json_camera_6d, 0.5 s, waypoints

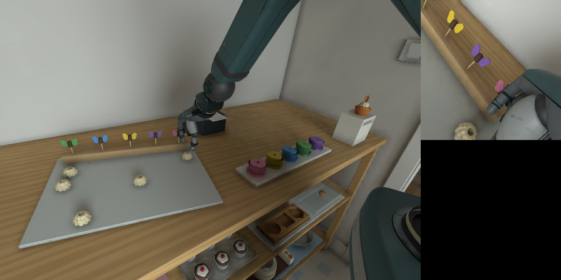R -73 9 675, -7 88 47, -60 -41 69, 26, tips 15 18 124, 15 75 125, 6 43 74. Base. Camera 1213, 7 -88 -47
{"arm": {"position": [-0.073, 0.009, 0.675], "rotation": [-0.797, 0.232, -0.557, -0.600, -0.411, 0.687], "gripper": 0.026, "thumb": [0.015, 0.018, 0.124], "index": [0.015, 0.075, 0.125], "middle": [0.006, 0.043, 0.074]}, "base": [0.000, 0.000, 0.000]}

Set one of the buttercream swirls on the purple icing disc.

{"arm": {"position": [-0.076, 0.018, 0.679], "rotation": [-0.797, 0.230, -0.558, -0.599, -0.416, 0.684], "gripper": 0.026, "thumb": [0.015, 0.018, 0.124], "index": [0.015, 0.075, 0.125], "middle": [0.006, 0.043, 0.074]}, "base": [0.000, 0.000, 0.000]}
